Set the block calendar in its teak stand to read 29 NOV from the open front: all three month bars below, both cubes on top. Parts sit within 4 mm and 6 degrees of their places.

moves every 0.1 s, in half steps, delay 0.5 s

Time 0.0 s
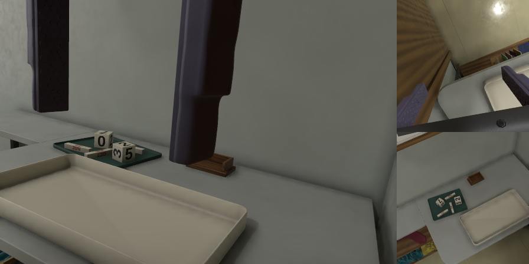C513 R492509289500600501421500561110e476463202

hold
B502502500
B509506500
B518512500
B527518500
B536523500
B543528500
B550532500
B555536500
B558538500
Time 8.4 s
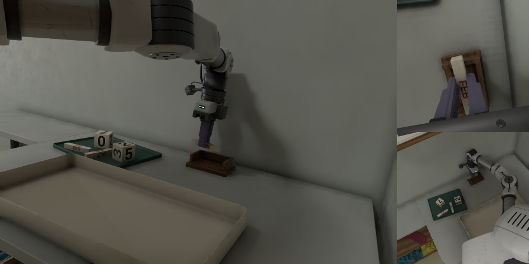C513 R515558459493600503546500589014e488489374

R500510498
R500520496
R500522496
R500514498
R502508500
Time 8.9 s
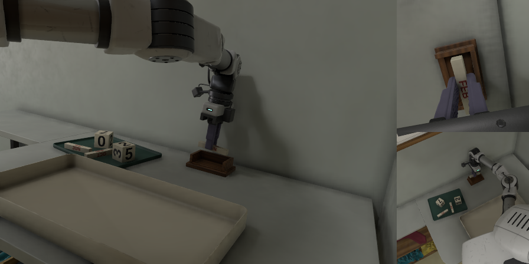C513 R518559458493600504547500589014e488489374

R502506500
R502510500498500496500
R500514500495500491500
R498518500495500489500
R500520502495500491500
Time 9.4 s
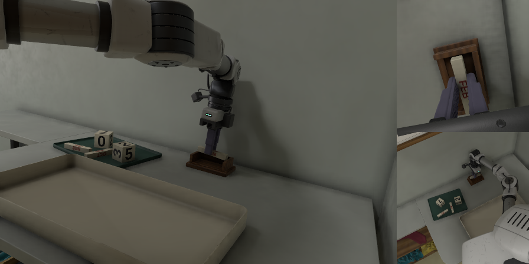C513 R518563458493600504546500589014e488491373

R500520502
R500518502
R500512500
R500508500500500500510
R500502500500500500505
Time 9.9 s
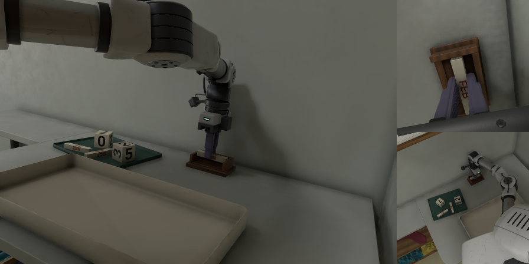C513 R518566458498600501547500589014e487491374

hold
hold
hold
hold
hold
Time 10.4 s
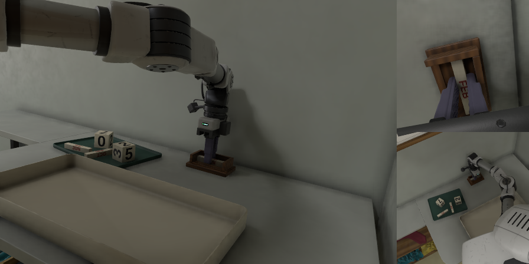C513 R518569458500600500547500589019e487493376

hold
R500478500
R492456501
R460440503500498500500
R422442505500496500509
R390456507500496500500
R370472509500496500500
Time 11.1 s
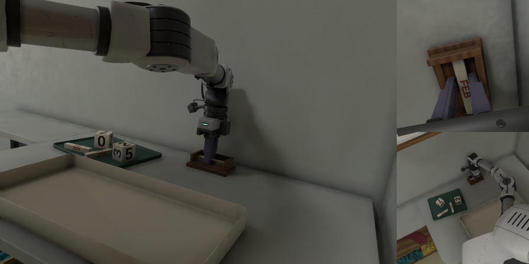C513 R518568458499600500546500589019e487492376

R362484510500496500500
R360490510498494500500e488470515
R360494508
R360498508500496500500
R360500508500496502500
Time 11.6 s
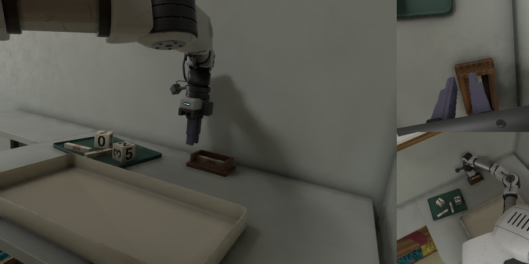C513 R498556460500600500544500590027e488482372

R360502510500494502500
R360504510
R362508510500496500500
R368512509500496500500
R378514508500494500500
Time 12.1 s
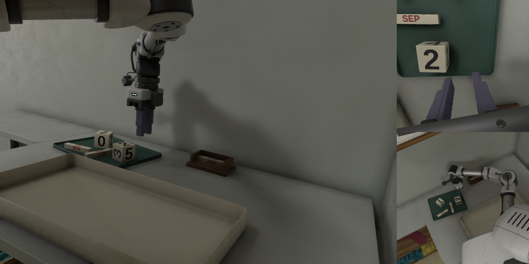C513 R466555462500600500541500591028e485477376

R406516507
R436516503500496500500
R468512502
hold
hold
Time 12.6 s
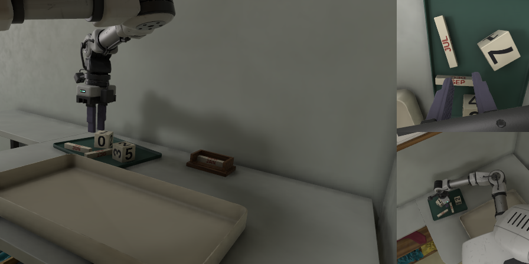C513 R428557465500600500537500593028e475477392

hold
hold
R500522502
R498546502
R498558502
R500550502500502500480
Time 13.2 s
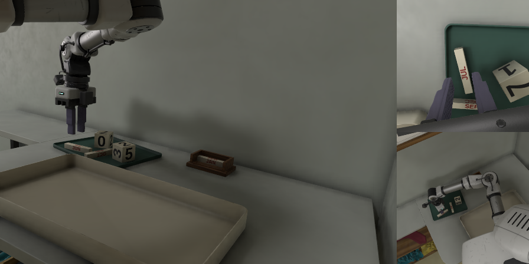C513 R420559466500600500535500594028e471478396

R502532500
R500512500
hold
hold
hold
R500500500500500500494
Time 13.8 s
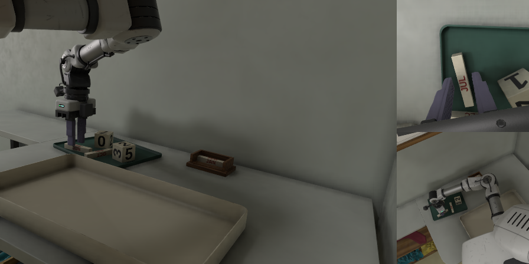C513 R420570466500600500536500593028e470484398

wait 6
R500478500
R508454499502500500500
R540436495506502497500
R576434491512504497500
R607446488514506496500
R625460486514506496500
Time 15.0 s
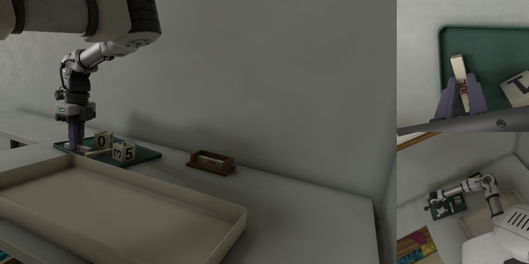C513 R420569466500600500536500593014e470483398

R635474485514504496500
R637482482514504496500
R639490482514504496500
R639494484514506496500
R639498484514506496500
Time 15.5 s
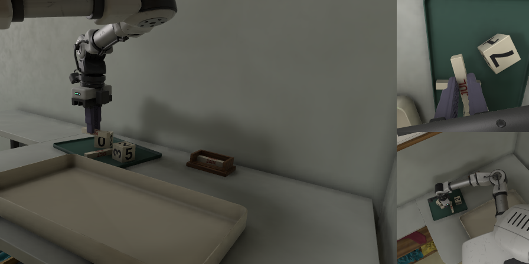C513 R439555464503600509539491592014e480474383

R637502484514504498500
R637506484514504498500
R637510484514504496500
R631516485516506496500
R619520484516506496500
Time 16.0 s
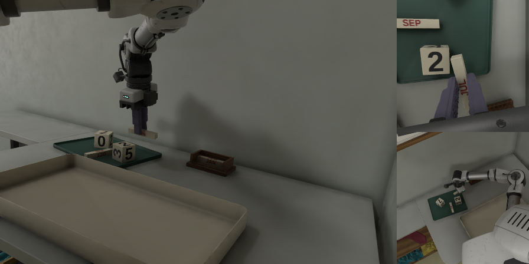C513 R474552459506598521542478588014e490474362

R589526488514504496500
R558528493510502497500
R528520497
hold
hold
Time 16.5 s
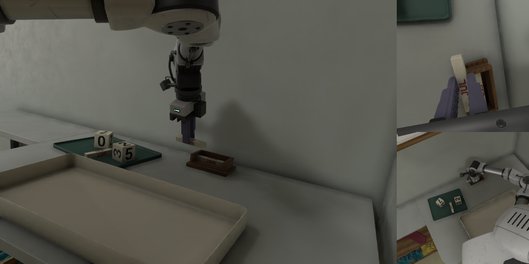C513 R508555455510594533545467583014e495481348

hold
hold
R500504504
R503508506502500500500
R505512506
R504512502
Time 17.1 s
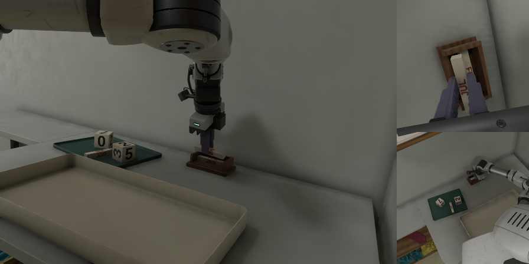C513 R515559453511592536545463581014e496485346

R502508500
R502508498
R500510498498500496500
R500514500497500492500
R498518502495500491500
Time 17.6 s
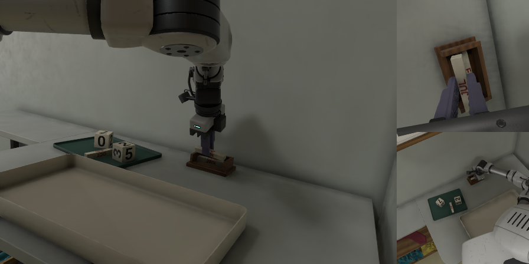C513 R516561454511592537545462581014e496486346

R498522500495502491500
R500520500
R500516500
R500510500
R500508500500500500510
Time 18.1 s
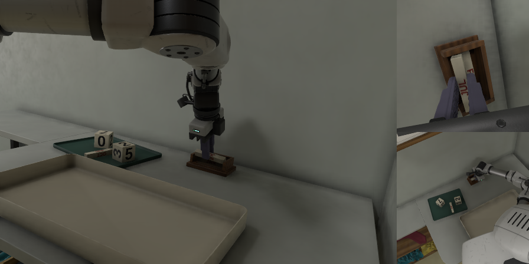C513 R516564454515592535544462581014e496486348

R500504500500500500506
hold
hold
hold
hold
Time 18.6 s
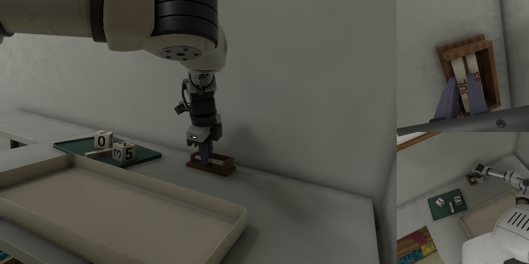C513 R516568454518592534543462582014e495487349

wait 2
R498482500500504502511
R492464501499512506500
R468454504499530512500
R436458505498548520500
R412470506497558525500
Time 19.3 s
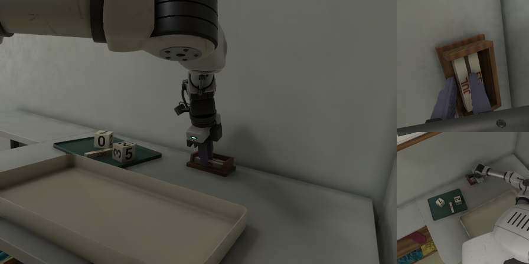C513 R516568454518592534543462582020e495487349

R400478505495562525500
R394486506495564523500
R392488506494564521500
R390492507494564521500
R390496507492564519500
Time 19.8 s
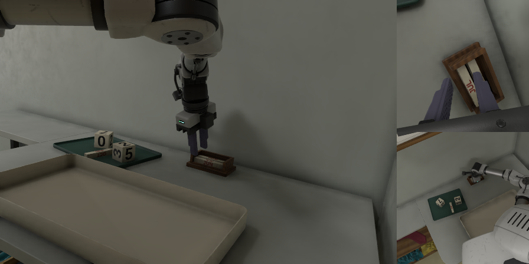C513 R505559455515595528570470565031e494481352

R390498507492564517500
R390500507492564515500
R390502507492564515500
R392504506489566513500
R400508507489566511500
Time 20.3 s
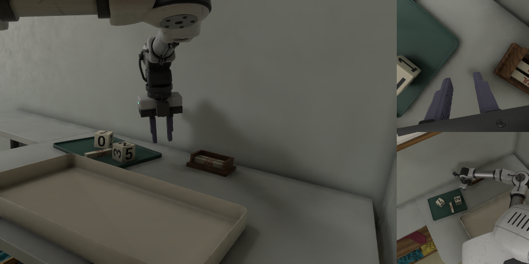C513 R478556457509598517598488518031e491476362

R410510506489562509500
R436512503491552507500
R460512503493540505500
R484508500496522502500
R494502501
